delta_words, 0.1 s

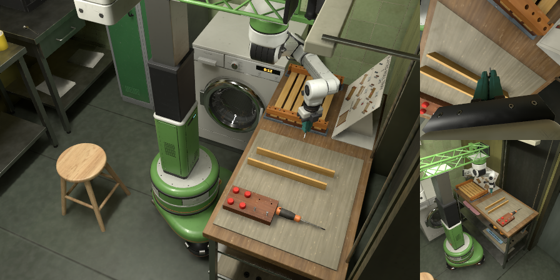R 414 1295 1266, 0 100 0, 93 0 36, 7. Base. Camera 2311, -1 73 68, 100 1 0

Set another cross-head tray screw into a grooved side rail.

R right 17 up 1 away 30 ccw 16 close 7 B500500500
